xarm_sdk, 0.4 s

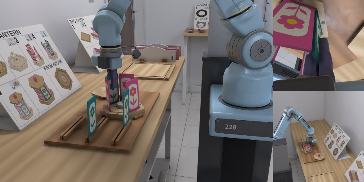R 174 -412 98, 0 0 -100, -49 -87 0, 2. Camera 968 -120 356, -91 -25 -32, -25 97 -3
arm.set_servo_cartesian([173.7, -411.8, 97.9, 180.0, 0.1, -29.6])
arm.set_gripper_position(19)

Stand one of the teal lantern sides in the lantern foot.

arm.set_servo_cartesian([174.3, -410.6, 96.8, 180.0, 0.0, -29.6])
arm.set_gripper_position(196)
